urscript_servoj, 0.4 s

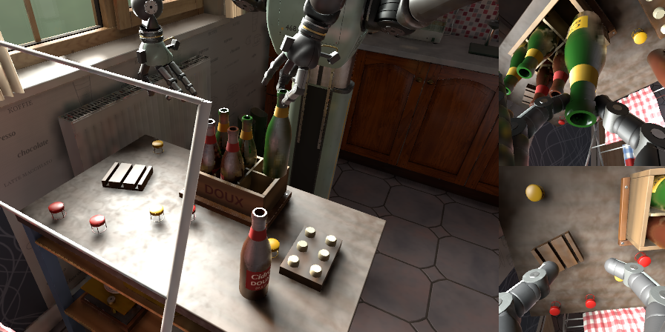R joints 129 52 -127 114 -75 20 57, 482 -297 270, 0 5 -100, -1 100 5, 45, tips 0 -32 145, 23 103 129, 0 31 146, -23 102 129. L joints 121 38 -98 123 -71 17 44, 471 79 352, 18 -24 -95, 72 69 -4, 19, tips 0 20 144, 23 -83 143, 0 -17 146, -23 -79 145. Torso joints 733. Base. Camera 1217 378 702, -73 -37 -57, -48 87 5
servoj([2.2514, 0.9156, -2.2097, 1.9915, -1.3012, 0.3567, 0.9867]) # right
rq_move(164) # right
set_thumb([0.000, -0.032, 0.145]) # right
set_index([0.023, 0.103, 0.129]) # right
set_middle([0.000, 0.031, 0.146]) # right
set_ring([-0.023, 0.102, 0.129]) # right
servoj([2.1151, 0.6708, -1.7144, 2.1447, -1.2337, 0.2934, 0.7593]) # left
rq_move(216) # left
set_thumb([0.000, 0.020, 0.144]) # left
set_index([0.023, -0.083, 0.143]) # left
set_middle([0.000, -0.017, 0.146]) # left
set_ring([-0.023, -0.079, 0.145]) # left
set_torso([0.733])
set_base([0.000, 0.000, 0.0000])

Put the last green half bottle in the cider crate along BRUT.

servoj([2.2527, 0.9158, -2.2092, 1.9920, -1.3020, 0.3573, 0.9869]) # right
rq_move(162) # right
set_thumb([0.000, -0.033, 0.145]) # right
servoj([2.1204, 0.5994, -1.6666, 2.2355, -1.2143, 0.2801, 0.9325]) # left
rq_move(246) # left
set_thumb([0.000, 0.003, 0.138]) # left
set_index([0.023, -0.088, 0.140]) # left
set_middle([0.000, 0.008, 0.134]) # left
set_ring([-0.023, -0.078, 0.145]) # left
set_base([0.000, 0.000, -0.0004])
